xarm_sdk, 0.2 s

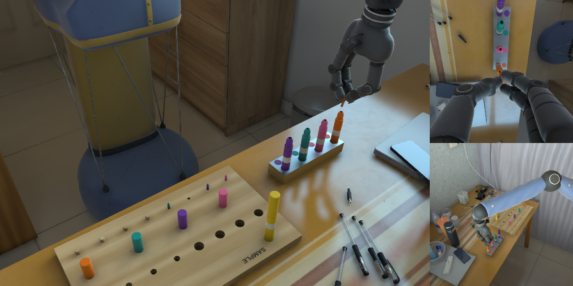R 858 234 172, -10 -3 -99, -99 -4 10, 0, tips 0 -9 176, 15 8 178, -15 8 178. Base. Camera 1369 -461 686, -65 42 -64, 54 84 0
arm.set_servo_cartesian([858.1, 233.7, 172.5, 174.2, -1.4, -87.6])
arm.set_gripper_position(0)
arm.move_thumb(0.0, -9.3, 176.5)
arm.move_index(15.2, 7.9, 178.1)
arm.move_middle(-15.2, 7.6, 177.5)
base.move(0.0, 0.0, 0.0)

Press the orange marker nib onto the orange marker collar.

arm.set_servo_cartesian([858.0, 233.5, 180.3, 174.2, -1.5, -87.6])
arm.move_thumb(0.0, -6.9, 175.6)
arm.move_index(15.2, 4.8, 177.5)
arm.move_middle(-15.2, 7.4, 177.6)
